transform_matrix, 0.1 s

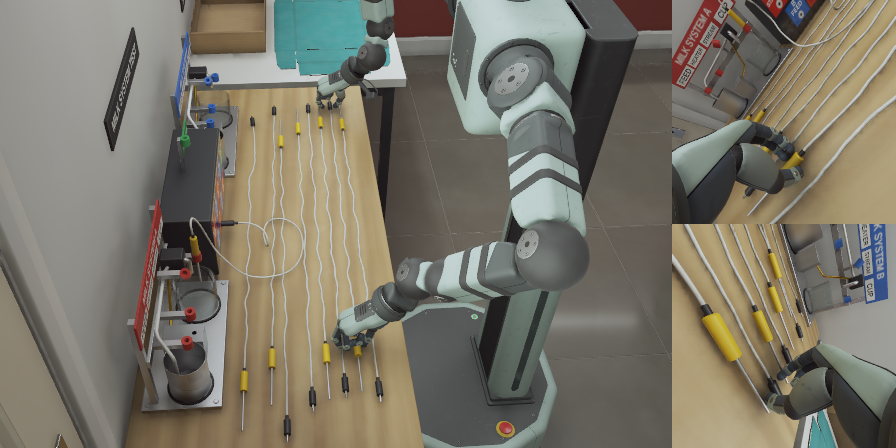R 340 -446 12, 2 -34 -94, 100 2 2, 11, tips 11 23 104, 13 56 105, 6 36 62, -9 34 56. L 339 331 12, -1 1 -100, -100 1 1, 18, tips 13 -25 104, 20 -56 105, 5 -55 105, -9 -33 55. Base. Camera 437 1113 1039, -6 -73 -68, -100 7 1
right matrix: -0.008 1.000 0.024 0.340 0.939 0.016 -0.344 -0.446 -0.344 0.020 -0.939 0.012; gripper: 0.011; thumb: 0.011 0.023 0.104; index: 0.013 0.056 0.105; middle: 0.006 0.036 0.062; ring: -0.009 0.034 0.056
left matrix: -0.008 -1.000 -0.006 0.339 -1.000 0.008 0.012 0.331 -0.012 0.006 -1.000 0.012; gripper: 0.018; thumb: 0.013 -0.025 0.104; index: 0.020 -0.056 0.105; middle: 0.005 -0.055 0.105; ring: -0.009 -0.033 0.055
base: 0.000 0.000 0.000

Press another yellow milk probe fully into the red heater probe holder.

right matrix: -0.009 1.000 0.024 0.340 0.939 0.016 -0.342 -0.446 -0.343 0.020 -0.939 0.012; gripper: 0.007; thumb: 0.012 0.026 0.104; index: 0.013 0.053 0.105
left matrix: -0.009 -1.000 -0.010 0.338 -1.000 0.009 0.013 0.331 -0.013 0.010 -1.000 0.011; gripper: 0.000; thumb: 0.015 -0.044 0.098; index: 0.019 -0.046 0.102; middle: 0.005 -0.047 0.102; ring: -0.009 -0.033 0.053
